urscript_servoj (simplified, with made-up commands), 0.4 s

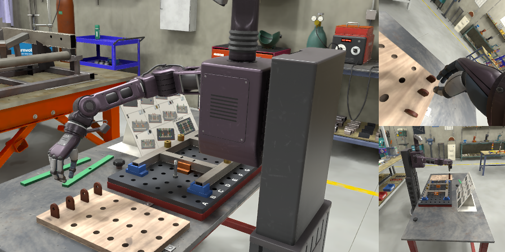R joints 83 7 -100 74 105 -45 -32, 484 152 104, 0 0 -100, -1 100 0, 16, tips 13 25 105, 20 53 106, 5 53 105, -8 34 55, -18 33 50. Torso joints 694. Base. Camera -338 837 588, 50 -81 -31, -84 -54 3
servoj([1.4399, 0.1169, -1.7397, 1.2906, 1.8272, -0.7805, -0.5587])
rq_move(205)
set_thumb([0.013, 0.025, 0.105])
set_index([0.020, 0.053, 0.106])
set_middle([0.005, 0.053, 0.105])
set_ring([-0.008, 0.034, 0.055])
set_little([-0.018, 0.033, 0.050])
set_torso([0.694])
set_base([0.000, 0.000, 0.0000])

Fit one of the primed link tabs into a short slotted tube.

servoj([1.3205, -0.0528, -1.6895, 1.0542, 1.7692, -0.7937, -0.6278])
set_ring([-0.009, 0.034, 0.055])
set_little([-0.018, 0.033, 0.049])
set_torso([0.695])
set_base([0.000, 0.000, -0.0006])
